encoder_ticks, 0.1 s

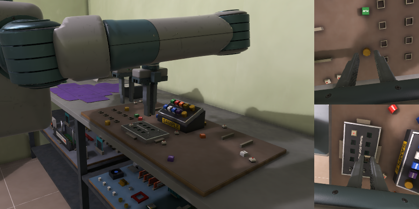R joints 97 17 -97 111 -86 83 3, 507 4 98, 0 0 -100, 100 0 0, 15. L joints 86 51 -88 108 87 -90 -33, 581 289 69, 0 0 -100, -100 -1 0, 38. Torso joints 656. Base. Camera -46 -742 397, 60 75 -28, 79 -61 3
3151,2241,944,3306,1074,2991,2083,15,3029,2630,1048,3277,3041,1029,1674,38,656,0,0,2048

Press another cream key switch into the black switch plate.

3151,2241,944,3306,1074,2991,2083,7,3029,2630,1048,3276,3040,1029,1674,38,656,0,0,2048
